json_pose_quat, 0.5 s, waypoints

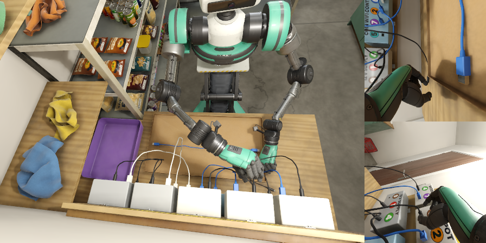R 672 82 381, 67 36 -65, -2 89 46, 16, tips 15 25 125, 15 69 125, 7 43 74, -10 40 66, -22 39 60. L 571 239 41, 51 48 -71, -74 67 -8, 9, tips 15 -30 124, 16 -65 126, 6 -44 74, -10 -40 66, -21 -39 60. Base. Camera 770 -41 1034, -40 -16 -90, -9 99 -14
{"right": {"position": [0.672, 0.082, 0.381], "rotation": [0.351, 0.075, 0.905, 0.228], "gripper": 0.016, "thumb": [0.015, 0.025, 0.125], "index": [0.015, 0.069, 0.125], "middle": [0.007, 0.043, 0.074], "ring": [-0.010, 0.040, 0.066], "little": [-0.022, 0.039, 0.060]}, "left": {"position": [0.571, 0.239, 0.041], "rotation": [0.361, -0.389, 0.839, 0.119], "gripper": 0.009, "thumb": [0.015, -0.030, 0.124], "index": [0.016, -0.065, 0.126], "middle": [0.006, -0.044, 0.074], "ring": [-0.010, -0.040, 0.066], "little": [-0.021, -0.039, 0.060]}, "base": [0.000, 0.000, 0.000]}

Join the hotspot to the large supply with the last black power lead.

{"right": {"thumb": [0.016, 0.026, 0.125], "middle": [0.007, 0.043, 0.073], "little": [-0.021, 0.039, 0.059]}, "left": {"position": [0.656, 0.226, 0.030], "rotation": [0.335, -0.543, 0.748, 0.184], "gripper": 0.010, "index": [0.015, -0.066, 0.125]}}
